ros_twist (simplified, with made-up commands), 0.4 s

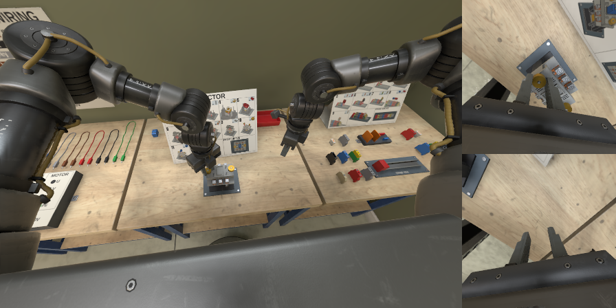R 460 -269 153, 0 0 -100, 81 -59 0, 34. L 424 45 120, 0 0 -100, 60 -80 0, 24. Base. Head -7 55. Camera 122 -8 646, 57 -7 -82, -12 -99 0

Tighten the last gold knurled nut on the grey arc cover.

right_twist: {linear: {x: 0.000, y: 0.000, z: 0.000}, angular: {x: 0.00, y: 0.00, z: 0.00}}
right_gripper: {position: 0.034}
left_twist: {linear: {x: 0.000, y: 0.000, z: 0.000}, angular: {x: 0.00, y: 0.00, z: -2.09}}
left_gripper: {position: 0.014}
cmd_vel: {linear: {x: 0.000, y: 0.000}, angular: {z: 0.000}}
head: {pan: 0.00, tilt: 0.00}
